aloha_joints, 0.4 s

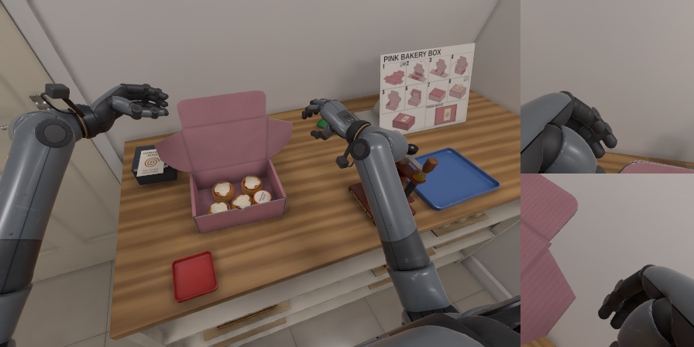R joints 3 20 12 117 47 -41 -21, 630 -325 1058, 69 19 -70, 67 19 72, 36, tips 17 20 123, 26 73 124, 6 73 124, -15 74 121. L joints 31 30 -11 105 69 -51 53, 654 53 1171, -1 -95 -32, -100 4 -7, 29, tips 17 -24 123, 26 -70 124, 6 -69 124, -15 -70 121. Torso joints 713. Base. Head -17 47. Camera 126 -23 1467, 65 -19 -73, -29 -96 0
[0.539, 0.518, -0.200, 1.837, 1.213, -0.888, 0.919, 0.31, 0.017, -0.024, 0.123, 0.026, -0.070, 0.124, 0.006, -0.069, 0.124, -0.015, -0.070, 0.121, 0.044, 0.351, 0.205, 2.034, 0.816, -0.722, -0.364, 0.38, 0.017, 0.020, 0.123, 0.026, 0.073, 0.124, 0.006, 0.073, 0.124, -0.015, 0.074, 0.121, 0.713, 0.000, 0.000, 0.000, -0.290, 0.824]

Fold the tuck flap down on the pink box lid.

[0.552, 0.435, -0.295, 1.823, 1.063, -0.826, 1.001, 0.31, 0.017, -0.024, 0.123, 0.025, -0.070, 0.124, 0.006, -0.070, 0.124, -0.015, -0.070, 0.121, 0.043, 0.351, 0.205, 2.035, 0.817, -0.722, -0.364, 0.38, 0.017, 0.020, 0.123, 0.026, 0.073, 0.125, 0.006, 0.072, 0.124, -0.015, 0.073, 0.121, 0.713, 0.000, 0.000, 0.000, -0.289, 0.824]
